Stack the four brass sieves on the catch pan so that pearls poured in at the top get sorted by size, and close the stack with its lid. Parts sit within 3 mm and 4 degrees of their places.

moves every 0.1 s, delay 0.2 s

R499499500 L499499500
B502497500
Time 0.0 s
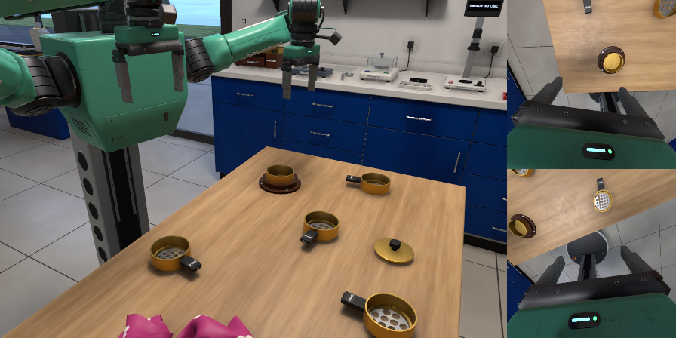C526 R451545428500600500434500425110e380505371 L533563505501600500435501424110e538522596

B507488500
R498500499 L498499499 B514477500
B520466501
B526456501
B530449500
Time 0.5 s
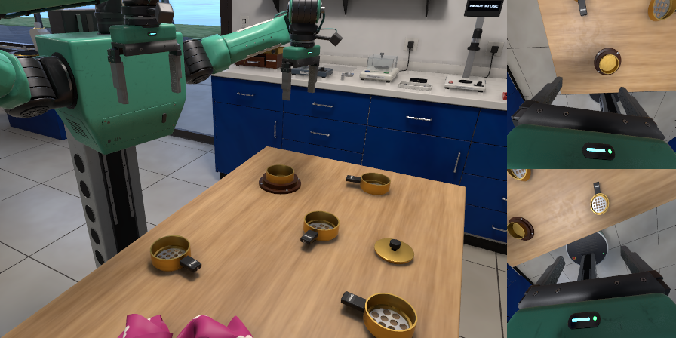C526 R450545422500600500434500425110e379506366 L532563498500600500435500424110e537522591

B532445500
B533444501
B532445501
B530449500
B526456500
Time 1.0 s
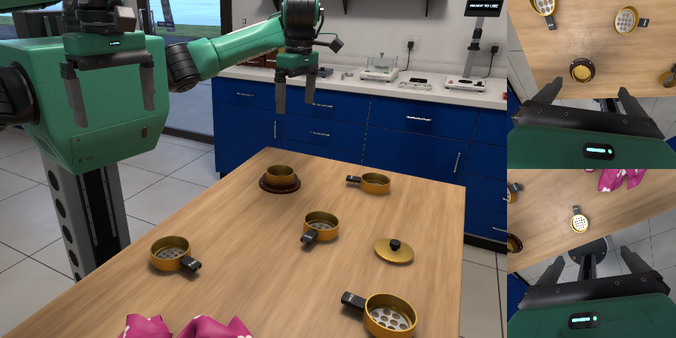C526 R444545390500600500435500424110e374506336 L526563467500600500435500424110e531522561

B521465500
B514475500
B507487500
hold
hold
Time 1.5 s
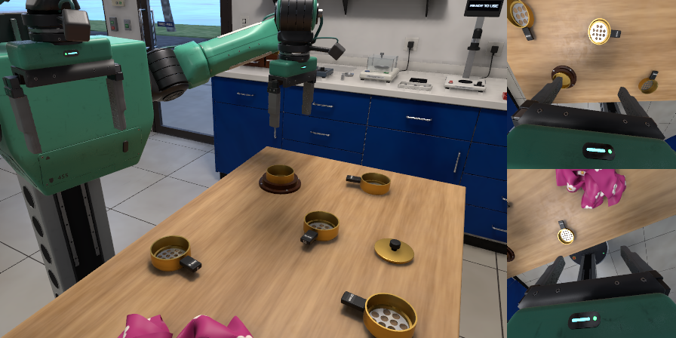C526 R440545368500600500435500424110e369505312 L522563445500600501435501424110e527522538

hold
hold
hold
hold
hold
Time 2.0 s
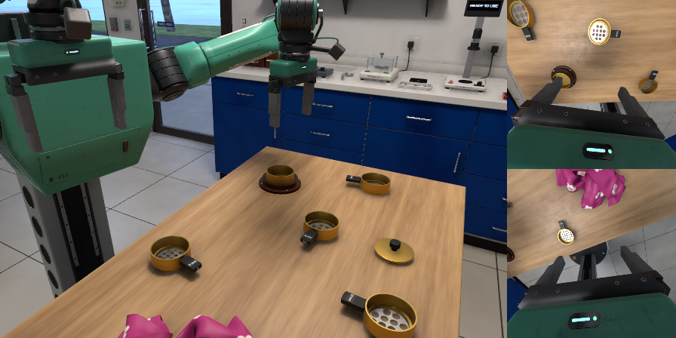C526 R440545369500600500435500424110e369505311 L522563445500600500435500424110e526522537

hold
hold
hold
R499499492 L492501495
R500499484 L483505490
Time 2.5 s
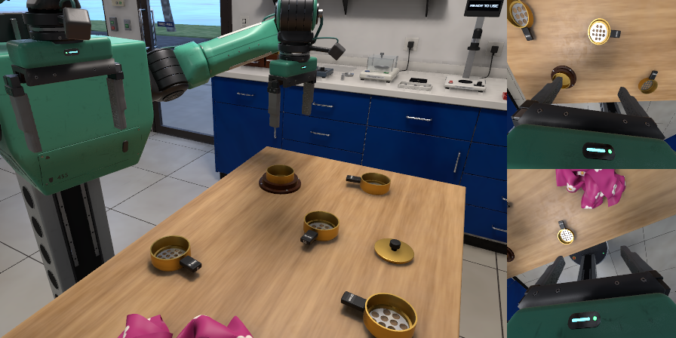C526 R440545369500600500435500424110e369505311 L522563445500600500435500424110e526522537

R500500474 L474509483
R500500468 L469513479
R501500461 L464518476
R502499458e486511495 L461523474e509490463
R502499461e487508496 L460526474500500501500e508490459
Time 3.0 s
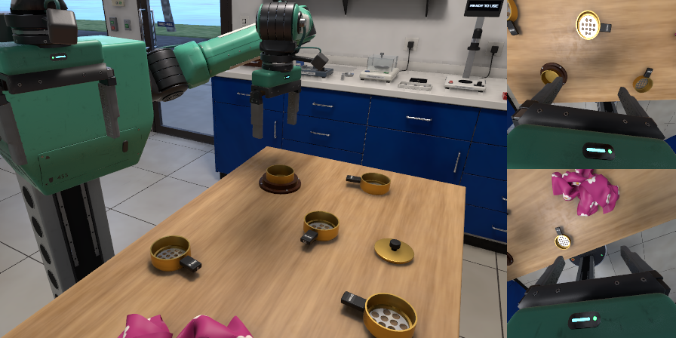C526 R441545357500600500435500424110e365509309 L512567438501600500435501424110e529520530

R501499467 L460528475e508493456
R501500476 L462529475e507497453
R501499485 L462530475e505498449
R500499493 L463530475
L463530476
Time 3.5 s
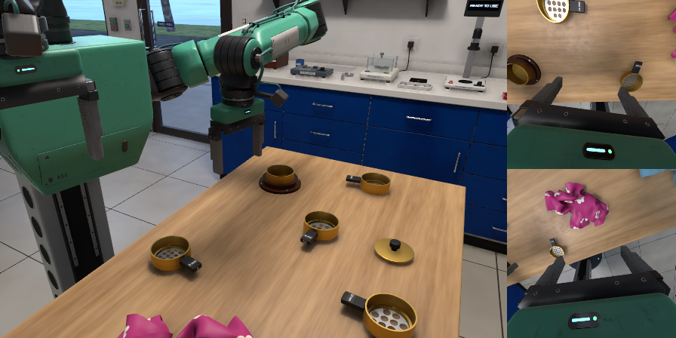C526 R442545340500600501435500424110e359514307 L492582423501600501435501424110e533516508

L463531476
L463531476
L463531475
L464530476499500501500e490513446
L467526478e488512452
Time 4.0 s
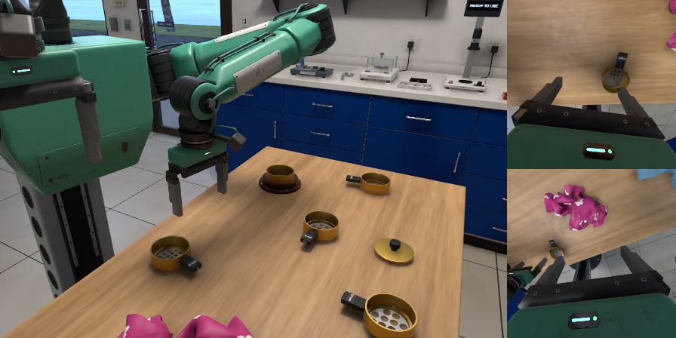C526 R442545338500600500435500424110e359514307 L473599410501600501435501424110e533518479

L473521482
L480515487
L487509492
L494504496
hold
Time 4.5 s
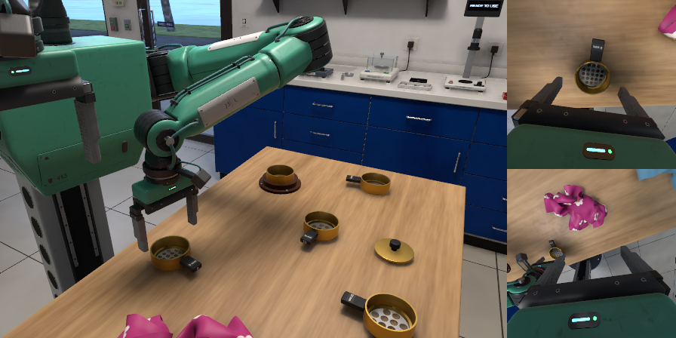C526 R442545338500600500435500424110e359514307 L459610400500600500435500424110e527524455

hold
L500499502
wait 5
R500498503 L500499502
hold
hold
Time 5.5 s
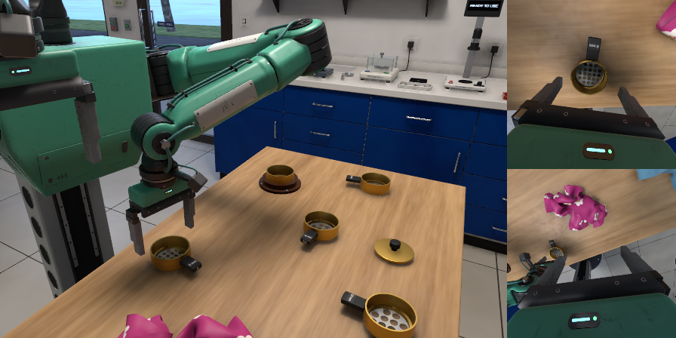C526 R442545338500600500435500424110e359514307 L458611399500600500435500424110e527525453

hold
hold
L500501501
L501503501
L501505501
L501505501
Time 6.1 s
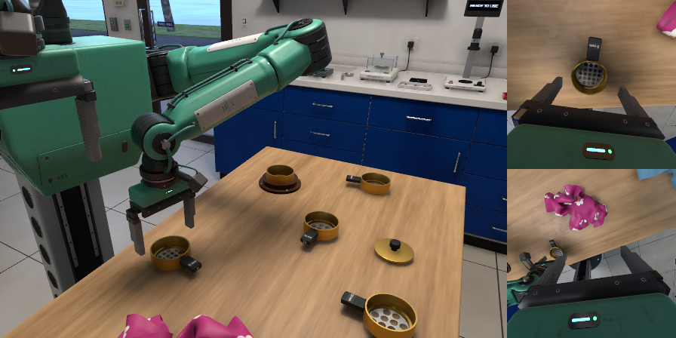C526 R442545339500600500435500424110e359514307 L458611399500600500435500424110e527525453

L501505501
L502505500
L502505500
L502505501500500500493
L501505501
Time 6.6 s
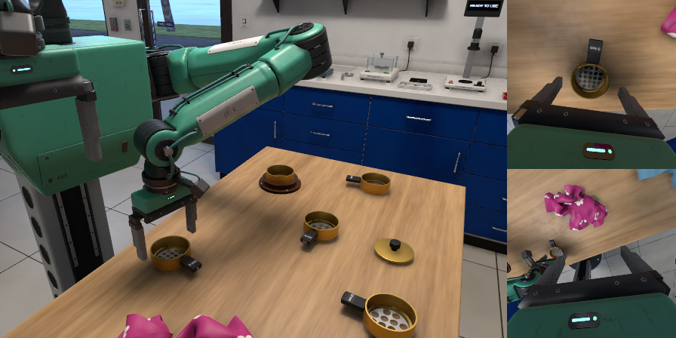C526 R442545339500600500435500424110e359514307 L459614399500600500435500424110e527527453

L501505501
L501505501
L501505501500500500491
L501505501
L501505501
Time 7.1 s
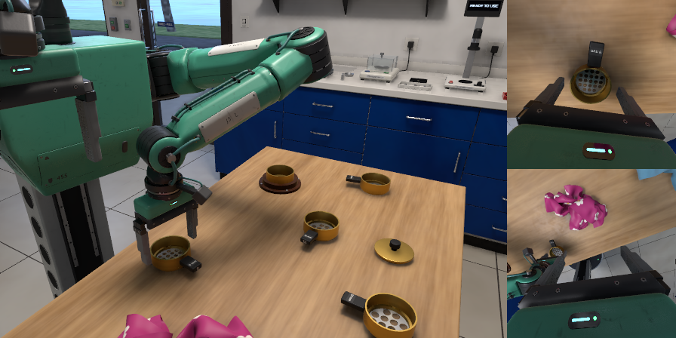C526 R442545339500600500435500424110e359514307 L460617399500600500435500424095e527529453

L501505501
L501505501500500500494
L500505501
L500505501
L500505501
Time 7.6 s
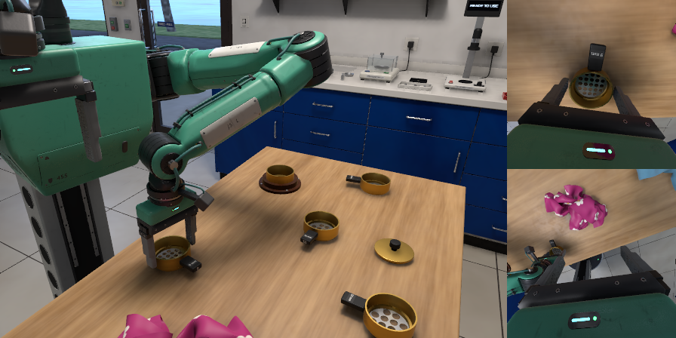C526 R442545339500600500435500424110e359514307 L461620399500600500435500424088e528531453

L500504501
hold
hold
L500499501500500500472
hold
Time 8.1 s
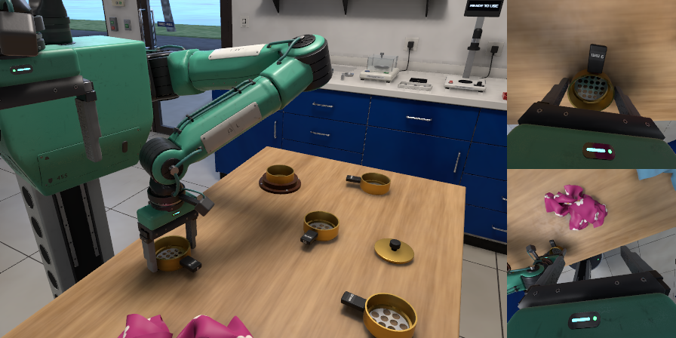C526 R442545339500600500435500424110e359514307 L461623399500600500435500424088e528533452

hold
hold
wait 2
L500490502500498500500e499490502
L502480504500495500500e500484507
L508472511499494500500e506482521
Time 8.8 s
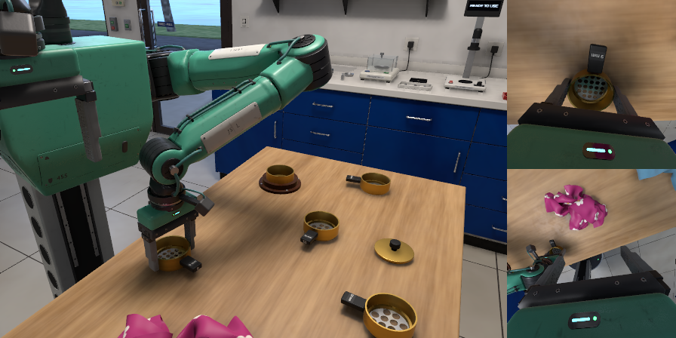C526 R442545339500600500435500424110e359514307 L461623399500600501435500424081e528533452

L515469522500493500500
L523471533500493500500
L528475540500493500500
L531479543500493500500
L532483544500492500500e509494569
